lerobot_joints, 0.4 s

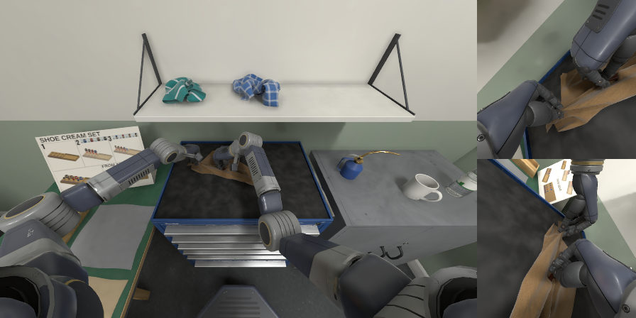R joints -26 51 15 51 21 -73 -62, 614 80 978, 14 4 -99, 31 95 9, 0, tips 13 51 121, 22 51 125, 3 50 124, -12 47 122, -28 49 109. L joints 47 70 -91 80 51 -46 29, 627 200 995, 10 -3 -99, -97 24 -10, 0, tips 16 -44 125, 22 -57 127, 2 -49 127, -12 -47 122, -28 -49 109. Torso joints 686. Base. Head 0 46. Camera 116 2 1549, 70 0 -72, 0 -100 0
{"right_j1.pos": -25.7, "right_j2.pos": 50.8, "right_j3.pos": 14.6, "right_j4.pos": 51.0, "right_j5.pos": 20.9, "right_j6.pos": -72.6, "right_j7.pos": -61.8, "right_grip.pos": 0, "right_thumb_x.pos": 13.2, "right_thumb_y.pos": 50.7, "right_thumb_z.pos": 120.8, "right_index_x.pos": 21.7, "right_index_y.pos": 51.2, "right_index_z.pos": 125.4, "right_middle_x.pos": 2.6, "right_middle_y.pos": 49.7, "right_middle_z.pos": 124.4, "right_ring_x.pos": -12.5, "right_ring_y.pos": 47.1, "right_ring_z.pos": 121.7, "right_little_x.pos": -28.0, "right_little_y.pos": 49.1, "right_little_z.pos": 109.4, "left_j1.pos": 46.7, "left_j2.pos": 70.3, "left_j3.pos": -90.8, "left_j4.pos": 80.1, "left_j5.pos": 51.4, "left_j6.pos": -46.4, "left_j7.pos": 28.9, "left_grip.pos": 0, "left_thumb_x.pos": 15.7, "left_thumb_y.pos": -44.2, "left_thumb_z.pos": 125.3, "left_index_x.pos": 21.9, "left_index_y.pos": -57.3, "left_index_z.pos": 126.6, "left_middle_x.pos": 2.5, "left_middle_y.pos": -49.5, "left_middle_z.pos": 126.8, "left_ring_x.pos": -12.5, "left_ring_y.pos": -47.0, "left_ring_z.pos": 122.1, "left_little_x.pos": -27.8, "left_little_y.pos": -49.2, "left_little_z.pos": 108.7, "t1.pos": 686.1, "forward.pos": 0.0, "left.pos": 0.0, "turn_left.pos": 0.0, "pan.pos": 0.1, "tilt.pos": 45.7}

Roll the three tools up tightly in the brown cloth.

{"right_j1.pos": -25.7, "right_j2.pos": 50.8, "right_j3.pos": 14.6, "right_j4.pos": 51.0, "right_j5.pos": 20.9, "right_j6.pos": -72.6, "right_j7.pos": -61.8, "right_grip.pos": 0, "right_thumb_x.pos": 19.5, "right_thumb_y.pos": 76.3, "right_thumb_z.pos": 104.9, "right_index_x.pos": 19.1, "right_index_y.pos": 32.4, "right_index_z.pos": 115.9, "right_middle_x.pos": 4.7, "right_middle_y.pos": 40.6, "right_middle_z.pos": 119.3, "right_ring_x.pos": -12.5, "right_ring_y.pos": 47.0, "right_ring_z.pos": 121.7, "right_little_x.pos": -27.9, "right_little_y.pos": 49.1, "right_little_z.pos": 109.4, "left_j1.pos": 46.8, "left_j2.pos": 70.3, "left_j3.pos": -90.8, "left_j4.pos": 80.1, "left_j5.pos": 51.4, "left_j6.pos": -46.4, "left_j7.pos": 28.8, "left_grip.pos": 0, "left_thumb_x.pos": 16.7, "left_thumb_y.pos": -63.2, "left_thumb_z.pos": 118.3, "left_index_x.pos": 20.9, "left_index_y.pos": -45.2, "left_index_z.pos": 122.6, "left_middle_x.pos": 4.8, "left_middle_y.pos": -42.1, "left_middle_z.pos": 122.5, "left_ring_x.pos": -12.5, "left_ring_y.pos": -46.9, "left_ring_z.pos": 122.1, "left_little_x.pos": -27.8, "left_little_y.pos": -49.5, "left_little_z.pos": 108.8, "t1.pos": 686.1, "forward.pos": 0.2, "left.pos": 0.0, "turn_left.pos": 0.0, "pan.pos": 0.2, "tilt.pos": 45.7}
